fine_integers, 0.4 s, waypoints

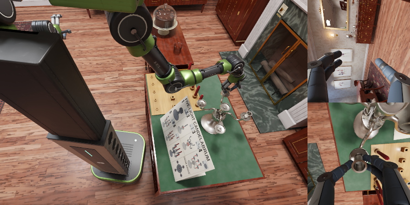R 310 -759 1023, -5 2 -100, -27 96 3, 20, tips 0 -20 144, 12 18 146, -12 17 146. L 502 325 1233, 95 24 -18, -17 -4 -98, 80, tips 0 49 146, 12 -48 147, -12 -48 147. Base. Camera -347 -345 1817, 53 5 -85, 12 -99 2
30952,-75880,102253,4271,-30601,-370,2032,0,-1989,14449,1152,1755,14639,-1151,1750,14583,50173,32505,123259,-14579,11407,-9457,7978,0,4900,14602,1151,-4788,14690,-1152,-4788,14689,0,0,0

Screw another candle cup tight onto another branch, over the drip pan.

30907,-75918,102054,1587,-30897,-241,487,0,-87,13649,1151,52,13936,-1152,250,13979,50155,32524,123259,-14594,11401,-9471,7995,0,4924,14600,1152,-4789,14646,-1152,-4789,14646,-20,0,-2
